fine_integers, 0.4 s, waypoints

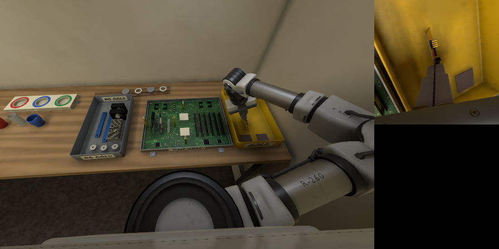R 649 -278 892, 1 -43 -90, 2 -90 43, 0. Base. Head -2 54. Camera 243 -3 1410, 58 -2 -81, -4 -100 0
64870,-27848,89169,26992,307,41,29,0,0,0,-395,9507

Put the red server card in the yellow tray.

64858,-27806,89224,26981,311,62,1629,39,-2,2,-392,9505
